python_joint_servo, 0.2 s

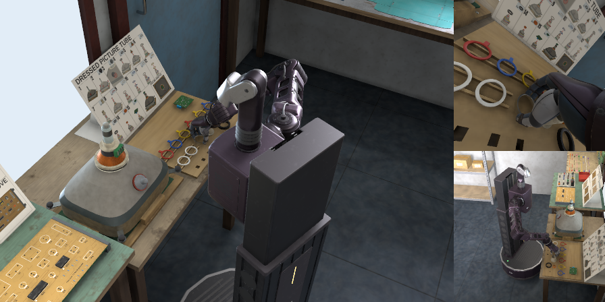R joints 87 58 -123 113 29 -45 84, 483 -216 728, 0 0 -100, 100 8 0, 39, tips 13 13 104, 18 64 105, 3 64 105, -10 58 103, -23 70 92. Torso joints 562. Base. Camera -601 732 2067, 50 -51 -70, -69 -73 3
arm.servo_j([1.522, 1.012, -2.140, 1.968, 0.504, -0.784, 1.461])
arm.gripper.move(0.039)
arm.move_thumb(0.013, 0.013, 0.104)
arm.move_index(0.018, 0.064, 0.105)
arm.move_middle(0.003, 0.064, 0.105)
arm.move_ring(-0.010, 0.058, 0.103)
arm.move_little(-0.023, 0.070, 0.092)
torso.move(0.562)
base.move(0.000, 0.000, 0.000)

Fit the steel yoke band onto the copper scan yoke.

arm.servo_j([1.605, 1.024, -2.169, 2.011, 0.569, -0.791, 1.418])
arm.gripper.move(0.024)
arm.move_thumb(0.013, 0.024, 0.103)
arm.move_index(0.017, 0.057, 0.104)
arm.move_middle(0.003, 0.060, 0.104)
arm.move_little(-0.023, 0.071, 0.092)
